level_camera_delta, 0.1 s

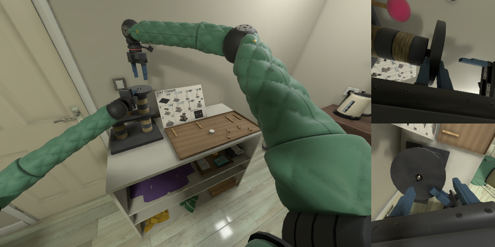R -256 182 735, 0 100 0, 79 0 -61, 78. L -295 270 699, 6 1 100, 0 -100 1, 15. Base. Head -22 34. Camera 1468, 0 57 82, 100 0 0

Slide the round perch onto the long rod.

R500500500 L500510500501500500485 B500500500 E501500
